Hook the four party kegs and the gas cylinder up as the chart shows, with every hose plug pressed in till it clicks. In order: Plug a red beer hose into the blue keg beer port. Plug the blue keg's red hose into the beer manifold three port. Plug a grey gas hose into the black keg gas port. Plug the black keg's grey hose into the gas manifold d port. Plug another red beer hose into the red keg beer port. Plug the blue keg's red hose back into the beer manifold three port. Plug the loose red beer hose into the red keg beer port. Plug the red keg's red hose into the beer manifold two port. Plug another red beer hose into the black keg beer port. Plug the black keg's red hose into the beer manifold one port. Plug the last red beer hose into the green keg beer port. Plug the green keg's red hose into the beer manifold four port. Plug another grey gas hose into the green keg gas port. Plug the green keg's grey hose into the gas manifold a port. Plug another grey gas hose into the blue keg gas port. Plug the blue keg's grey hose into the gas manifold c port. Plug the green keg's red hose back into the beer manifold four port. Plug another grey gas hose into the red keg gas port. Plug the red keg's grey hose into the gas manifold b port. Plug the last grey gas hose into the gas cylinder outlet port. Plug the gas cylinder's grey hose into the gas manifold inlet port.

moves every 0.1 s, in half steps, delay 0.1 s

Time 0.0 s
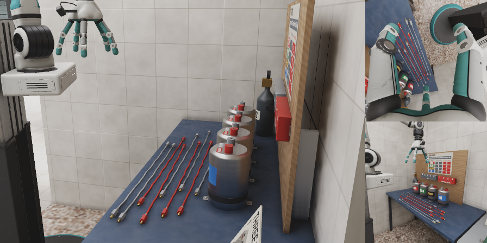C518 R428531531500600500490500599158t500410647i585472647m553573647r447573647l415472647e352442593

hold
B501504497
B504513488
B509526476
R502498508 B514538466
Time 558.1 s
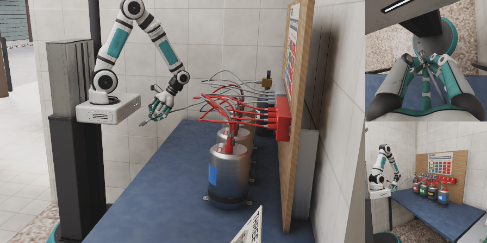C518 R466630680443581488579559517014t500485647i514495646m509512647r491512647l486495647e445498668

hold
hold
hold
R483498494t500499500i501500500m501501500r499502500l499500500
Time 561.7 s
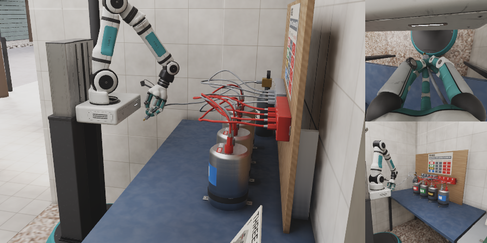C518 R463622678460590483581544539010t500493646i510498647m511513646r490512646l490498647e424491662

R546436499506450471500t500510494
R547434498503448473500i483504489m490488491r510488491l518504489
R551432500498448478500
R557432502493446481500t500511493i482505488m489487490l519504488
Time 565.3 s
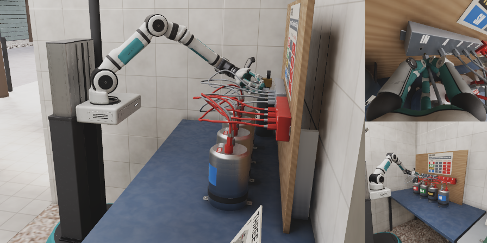C518 R599588666571532437431547446010t500493645i510498647m511513646r490512646l490498647e471517677

hold
hold
R498496501500492496500
R499494503497484490500
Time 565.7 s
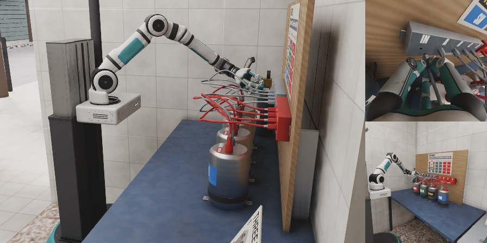C518 R599588666572532438431547445010t500493645i510498647m511513646r490512646l490498647e471517677

R498496501498482489500
R498498501499484491500
R502496499499490494500
R508498498
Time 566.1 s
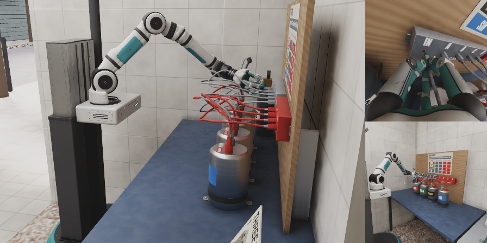C518 R600588666581525447442551436009t500493645i510498647m511512646r490512646l490499647e469514675

R510498497m489487490
R509498495
R512498493
R519500489
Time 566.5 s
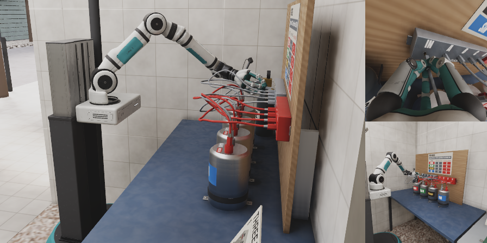C518 R602588666581525447443551436009t500494645i510499646m511512646r490511646l491499646e470515675

R525500488
R533500485r511487490
R538502482
R542504480t500507496i485502491m490490493r509489493l516502491
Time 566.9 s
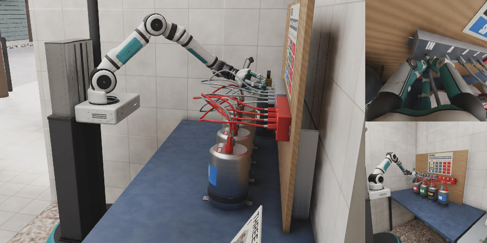C518 R603587667581525447442551436010t500495645i510500646m512513646r490513645l491500646e471516675

R541506478t500503498i491500495m494495496r505494497l510500495
R537508476t500502499i491500496m494495497r504495498l509500496
R530510476
R519510477m493496498
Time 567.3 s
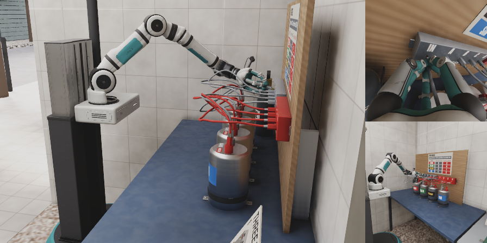C518 R604586667581525446442551436011t500493646i512497647m513511644r490512644l490499647e472517675

R509510483t500506497i489503494m491497498r506494497l511502494
R494498494m490493495r509492495l512502494
Rt500507496i488502493m490490493r510490493l513502493
Rt500508495i487502492m490489492r511490492l514503492
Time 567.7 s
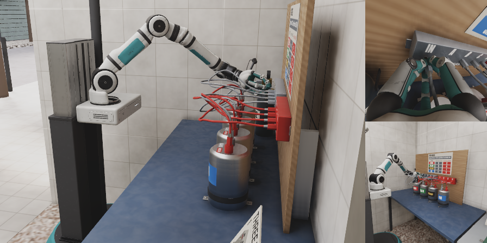C518 R606588664581525447442551436014t500493646i511498647m513513646r487513647l489499647e472517674

Ri486503492m489488492r512489492l515504491
Rt500509494i485503491m488488491r513488491l516504490
Rt500510494i484504490m488487490r514488490l517504489
Rt500511493i482504489m487486489r514487489l518505488
